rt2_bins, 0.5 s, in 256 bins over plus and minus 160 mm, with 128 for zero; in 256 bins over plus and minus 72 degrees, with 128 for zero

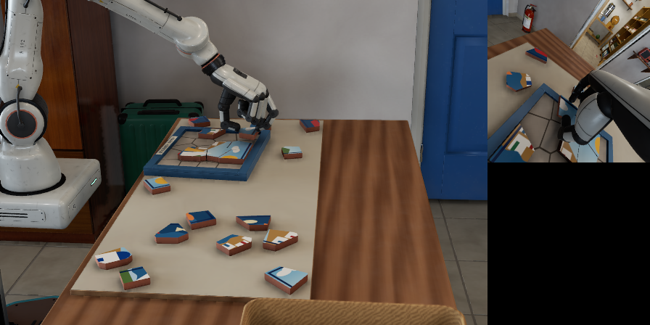R 613 166 61, 0 0 -100, 100 1 0, 23, tips 24 36 155, 24 96 157, 9 64 89, -15 60 80, -31 60 72. Base. Camera 847 -1635 697, -13 92 -37, 99 12 -3

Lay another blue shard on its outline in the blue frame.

0 125 129 122 129 129 129 240 128 128 128 128 128 128 128 128 128 128 128 128 128 128 128 128 128 128
